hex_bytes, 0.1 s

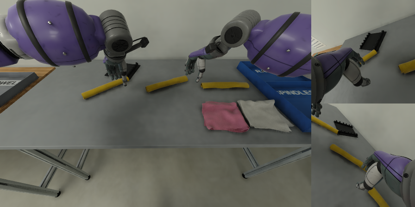R 165 269 435, 0 100 0, -41 0 91, 50, tips 15 15 124, 21 79 126, 4 79 125, -13 80 121. L -147 271 408, 0 100 0, 60 0 -80, 50, tips 15 -14 124, 21 -79 125, 4 -79 125, -12 -79 121. Base. Head 0 46. Camera 1238, 0 72 70, 100 0 0

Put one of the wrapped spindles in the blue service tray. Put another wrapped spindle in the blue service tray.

8008008008008008007C18008008008008008008008008008008008008008008008008008007B080080080080080080080080080080080080086E8BB800800800
